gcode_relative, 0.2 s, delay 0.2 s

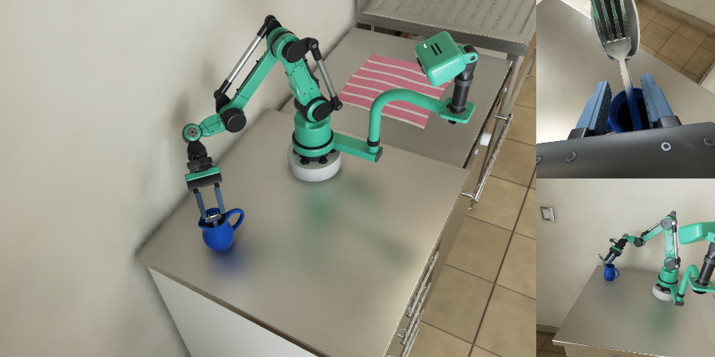R 354 -62 1040, 51 55 -66, 73 -68 0, 30. Camera 856 490 1885, -55 -42 -72, -52 85 -10

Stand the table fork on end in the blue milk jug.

G91 G1 X-29.4 Y-2.0 Z17.8 A0.0 B0.0 C0.0 S70.2
